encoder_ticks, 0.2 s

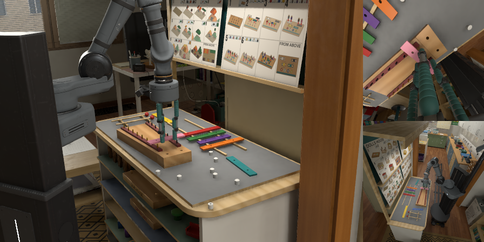R joints 19 33 22 147 -2 12 -21, 344 -226 96, 0 0 -100, -57 -82 0, 40. Torso joints 764. Base. Camera -839 -883 586, 85 43 -31, 44 -90 -4
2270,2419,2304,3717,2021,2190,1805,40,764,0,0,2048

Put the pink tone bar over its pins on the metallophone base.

2273,2418,2306,3713,2022,2193,1801,31,764,0,0,2048
